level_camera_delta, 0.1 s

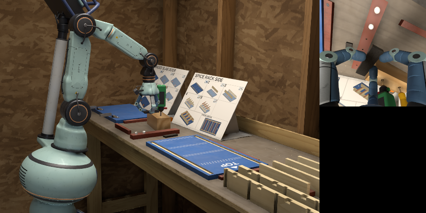R -48 438 2071, 1 100 0, -34 0 94, 27, tips 0 -23 132, 18 12 131, -17 12 131. Base. Camera 548, 0 19 98, 100 0 0

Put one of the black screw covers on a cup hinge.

R473501525500482501485t500505498i498497498m502497498
